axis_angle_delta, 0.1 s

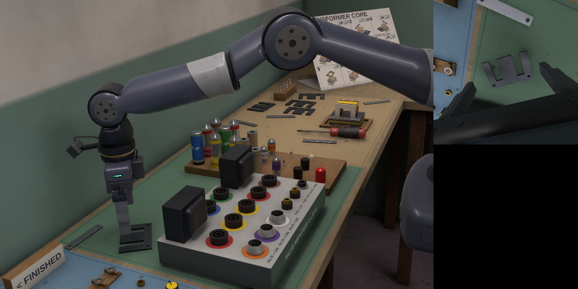R 661 302 862, 0 0 -100, 57 -82 0, 110. Base. Camera 91 951 1329, 45 -82 -37, -89 -46 -7

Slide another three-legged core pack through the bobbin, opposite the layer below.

position: 0.0 0.0 -0.5; rotation: 0.52 -0.65 -0.55 0.2
base: 0.0 0.0 0.0
